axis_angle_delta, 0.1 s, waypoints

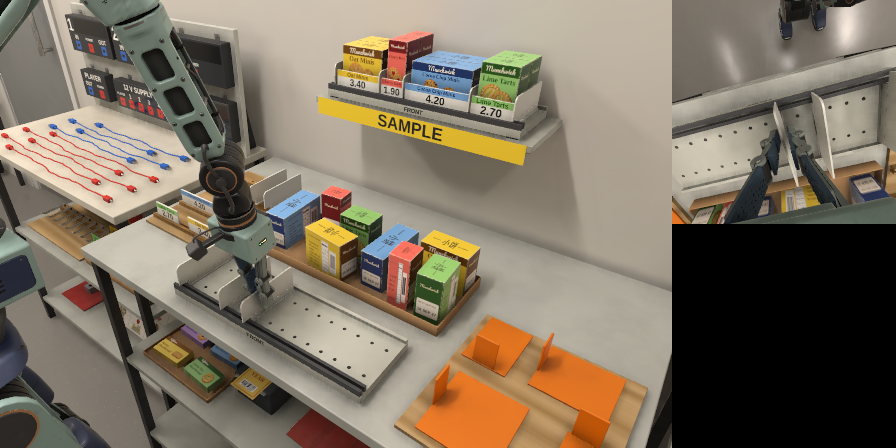R 380 -266 67, 17 0 -99, -1 100 0, 16. Base. Camera -106 -822 665, 67 52 -52, 61 -79 -1

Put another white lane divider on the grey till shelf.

position: 0.0 0.0 -0.1; rotation: 0.43 -0.90 0.04 0.5
base: 0.0 0.0 0.0
